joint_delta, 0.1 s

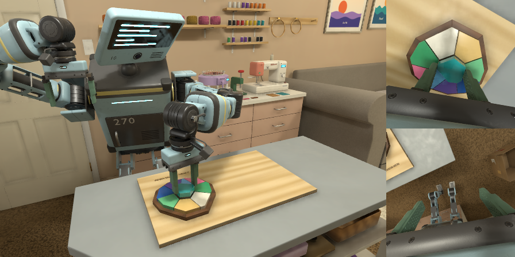R joints 156 40 -84 109 -54 106 -104, 389 -166 1142, 0 0 -100, 0 -100 0, 110. L joints 120 23 -81 72 87 -98 71, 612 146 922, -1 0 -100, 37 -93 -1, 53. Torso joints 357. Camera 1156 67 1302, -92 18 -35, 21 98 -3

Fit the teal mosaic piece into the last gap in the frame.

L499500500500499501498490
